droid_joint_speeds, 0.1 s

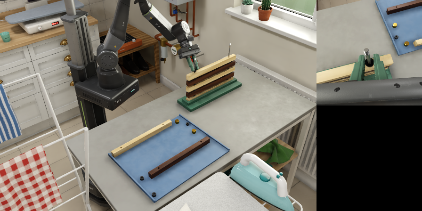R joints -44 30 110 -64 46 -59, 510 191 229, 59 -33 -74, -48 -88 0, 17. Torso joints 509. Base. Camera 1261 -1156 1146, -48 64 -60, 82 57 -4

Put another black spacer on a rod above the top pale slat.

[0.01, 0.04, 0.04, -0.08, -0.04, 0.10, 0.71, 0.000, 0.000, 0.000, 0.00]
